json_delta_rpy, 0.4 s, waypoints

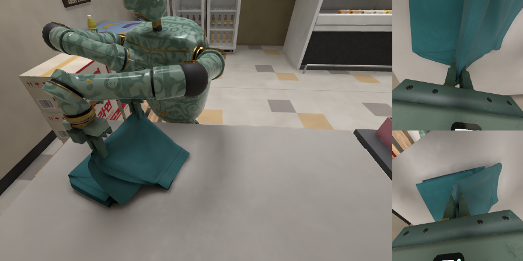R 395 80 972, 0 5 -100, -15 99 5, 8. L 593 113 973, -1 4 -100, -16 99 4, 10. Base. Camera 798 555 1387, -66 -37 -65, -48 88 -2

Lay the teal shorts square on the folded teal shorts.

{"right": {"position": {"x": 12.4, "y": -78.6, "z": -40.6}, "rotation": {"roll": 5.1, "pitch": 0.9, "yaw": 0.2}, "grip": 0.05}, "left": {"position": {"x": 12.8, "y": -78.1, "z": -40.8}, "rotation": {"roll": 5.2, "pitch": 0.4, "yaw": 0.0}, "grip": 0.04}}
